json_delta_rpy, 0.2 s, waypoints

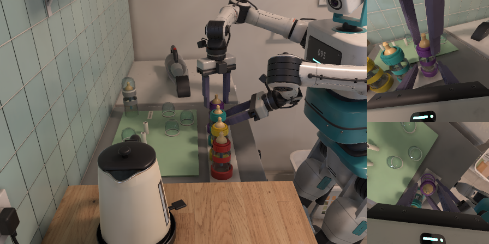R 458 -128 126, 0 0 -100, -96 -27 0, 67. L 434 -116 59, 82 -33 -46, -37 -93 0, 66. Base. Camera 738 1024 679, -12 -87 -47, -99 16 -4

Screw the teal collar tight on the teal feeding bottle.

{"right": {"position": {"x": -0.3, "y": 0.1, "z": 16.5}, "rotation": {"roll": 0.1, "pitch": 0.2, "yaw": 24.7}}, "left": {"position": {"x": -33.7, "y": 29.9, "z": 2.7}, "rotation": {"roll": 0.0, "pitch": -0.2, "yaw": -0.1}}, "base": {"forward": -0.6, "left": 0.1, "turn_left": 0.0}}
